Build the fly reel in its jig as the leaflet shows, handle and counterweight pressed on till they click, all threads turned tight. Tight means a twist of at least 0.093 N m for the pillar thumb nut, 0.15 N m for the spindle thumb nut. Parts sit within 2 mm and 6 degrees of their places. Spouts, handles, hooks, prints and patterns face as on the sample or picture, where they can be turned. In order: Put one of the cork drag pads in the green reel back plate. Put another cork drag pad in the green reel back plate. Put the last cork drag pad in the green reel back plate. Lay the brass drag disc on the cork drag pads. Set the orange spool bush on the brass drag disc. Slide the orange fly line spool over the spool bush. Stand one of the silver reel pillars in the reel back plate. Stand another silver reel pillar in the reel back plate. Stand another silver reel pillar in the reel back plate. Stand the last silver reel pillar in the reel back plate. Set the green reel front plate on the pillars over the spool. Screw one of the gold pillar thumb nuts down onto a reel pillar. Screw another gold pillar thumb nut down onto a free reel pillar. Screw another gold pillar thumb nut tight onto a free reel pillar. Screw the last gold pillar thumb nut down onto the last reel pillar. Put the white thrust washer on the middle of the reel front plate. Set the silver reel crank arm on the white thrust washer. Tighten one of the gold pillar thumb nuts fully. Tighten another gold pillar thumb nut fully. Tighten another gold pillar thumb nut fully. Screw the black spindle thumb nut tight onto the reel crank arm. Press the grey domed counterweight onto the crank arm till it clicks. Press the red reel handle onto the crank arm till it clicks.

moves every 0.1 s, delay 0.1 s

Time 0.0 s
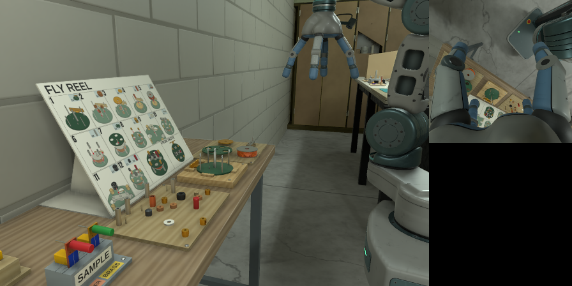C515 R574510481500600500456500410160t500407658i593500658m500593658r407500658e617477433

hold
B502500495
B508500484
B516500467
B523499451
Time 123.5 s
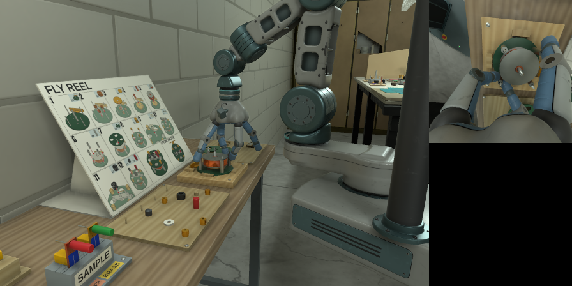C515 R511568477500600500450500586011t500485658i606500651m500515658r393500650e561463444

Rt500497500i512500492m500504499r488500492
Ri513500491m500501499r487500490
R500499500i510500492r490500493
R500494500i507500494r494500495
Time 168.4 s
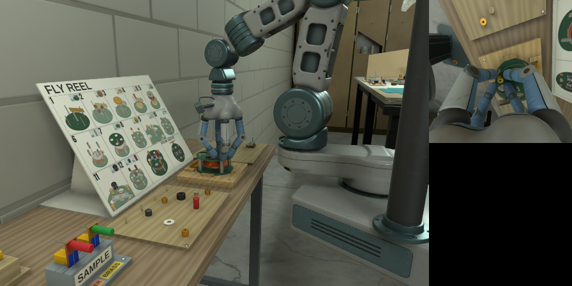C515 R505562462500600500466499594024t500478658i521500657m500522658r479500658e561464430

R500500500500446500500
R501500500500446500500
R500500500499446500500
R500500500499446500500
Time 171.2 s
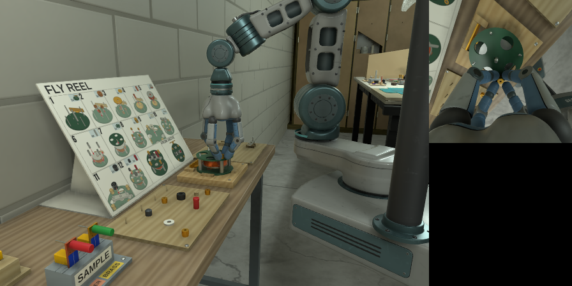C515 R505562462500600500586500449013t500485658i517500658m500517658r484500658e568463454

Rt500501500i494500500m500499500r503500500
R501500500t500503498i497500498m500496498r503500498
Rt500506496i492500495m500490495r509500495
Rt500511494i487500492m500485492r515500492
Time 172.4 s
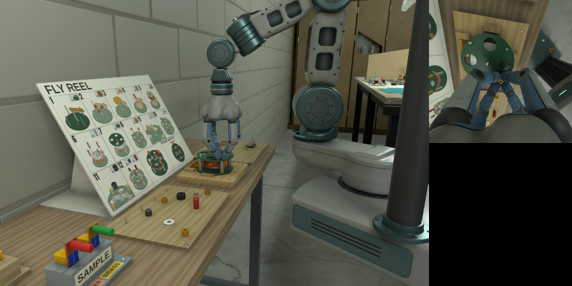C515 R505562462500600499539499408007t500488657i514500657m500514658r487500657e568463452

R500499500501555500500
R500500499500555500500
R500499500500555500500
R500499500500554500500
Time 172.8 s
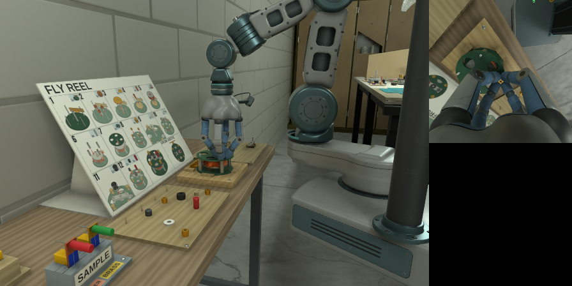C515 R505562462500600500460500408007t500488657i514500657m500514658r487500657e567464446

R500500500500554500500
R500499500500555500500
R500499500500555500500
R500500500500555500500
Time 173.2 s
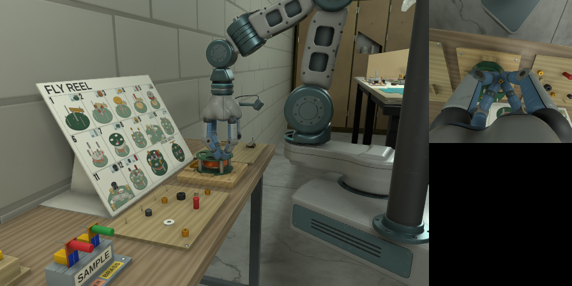C515 R505562462500600500406500465007t500487657i514500657m500514658r487500657e566464441

R500500500500555500500
R500499500500555500500
R500499500500555500500
R500499500500554500500
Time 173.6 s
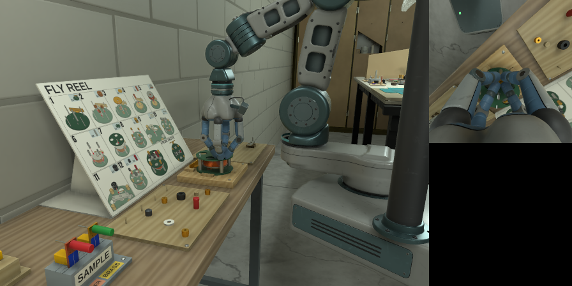C515 R505562462500600500410500543007t500487657i514500657m500514658r487500657e564464435

R500500500500554500500
R500500500500555500500
R500499500500555500500
R500499500500555500500
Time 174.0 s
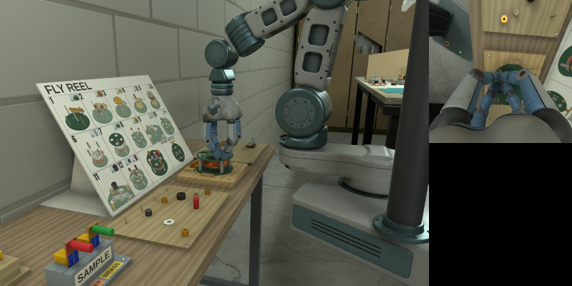C515 R505562462500600500468500595007t500487657i514500657m500514658r487500657e561464430

R500499500500555500500
R500500500500555500500
R500500500500554500500
R500499500500554500500
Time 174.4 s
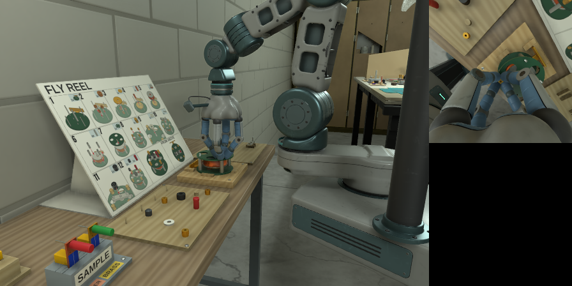C515 R505562462500600500546500589007t500487657i514500657m500514658r487500657e557464425

R500499500500555500500
R500499500500555500500
R500500500500555500500
R500499500500553500500
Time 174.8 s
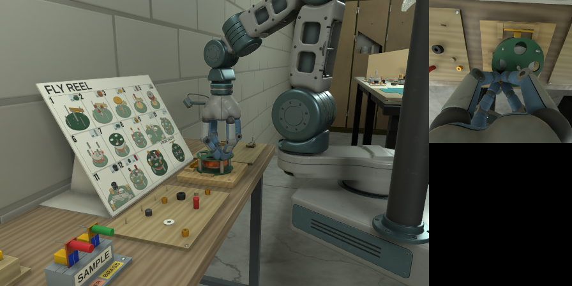C515 R505562462500600500596500528007t500487657i514500657m500514658r487500657e554463421

R500499500500547500500
R501500500500538500500
R500499500501522500500i486499493
hold
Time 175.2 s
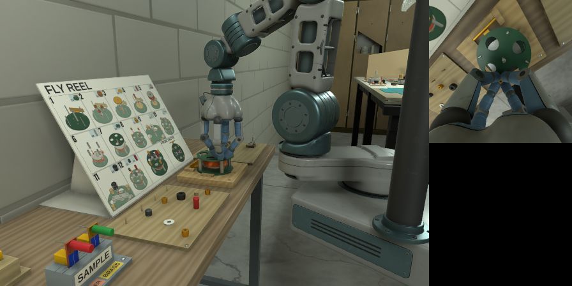C515 R505562462500600500594500467007t500487657i514500657m500514658r487500657e553463419

hold
hold
hold
hold
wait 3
